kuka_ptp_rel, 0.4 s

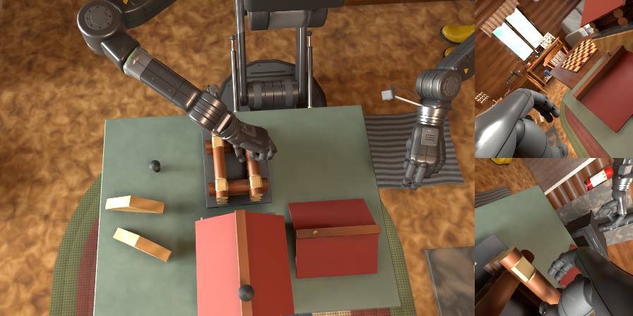R joints 94 55 -100 107 104 -42 -55, 481 -148 874, 32 2 -95, -4 100 1, 42, tips 14 18 124, 24 75 125, 7 75 126, -10 41 63, -22 40 57. L joints 94 59 -96 112 37 -48 59, 575 220 933, 35 0 -94, -90 26 -33, 42, tips 14 -18 124, 24 -75 125, 6 -75 126, -10 -40 66, -21 -39 60. Torso joints 244. Base. Camera 854 -219 1850, -36 3 -93, 7 100 0

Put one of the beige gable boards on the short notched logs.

R: PTP_REL {A1 3.69, A2 7.18, A3 -0.60, A4 3.05, A5 -3.48, A6 2.00, A7 11.09}
R: GRIP(42.4)
R: SET_ring({ring_x 0.0, ring_y 0.0, ring_z 1.5})
R: SET_little({little_x 0.0, little_y -0.4, little_z 1.5})
L: PTP_REL {A1 -0.17, A2 -0.11, A3 -0.06, A4 -0.19, A5 -0.13, A6 0.13, A7 0.06}
L: GRIP(42.3)
SET_torso({t1 0.9})
